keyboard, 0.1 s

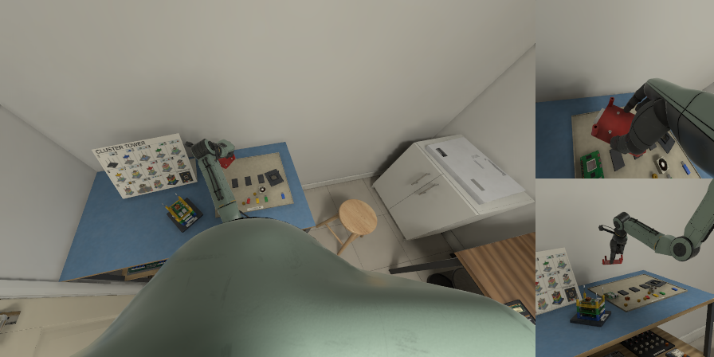R -238 742 593, -17 98 11, 51 -1 86, 40, tips 20 16 149, 20 96 150, 8 54 76, -13 52 67. Base. Camera 941, 0 85 53, 100 0 0

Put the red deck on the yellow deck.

> a5 r1 s6 q4 x15
